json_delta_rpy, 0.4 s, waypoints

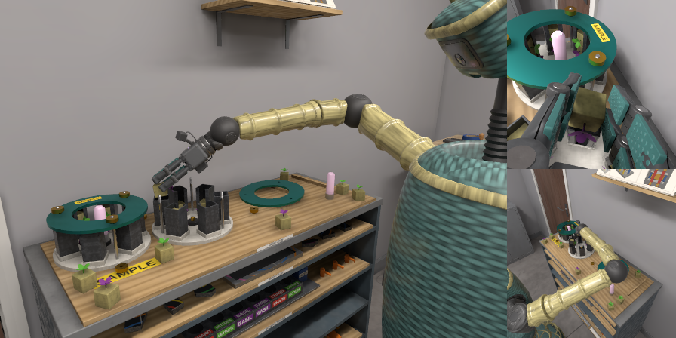R 834 51 1044, 51 63 -58, 71 -70 -13, 35. Base. Camera 46 690 1362, 56 -78 -28, -81 -59 0

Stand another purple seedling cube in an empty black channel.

{"arm": {"position": {"x": 5.7, "y": 0.1, "z": -8.5}, "rotation": {"roll": -0.2, "pitch": -2.5, "yaw": 0.0}, "grip": 0.29}, "base": {"forward": 0.2, "left": 0.0, "turn_left": 0.0}}
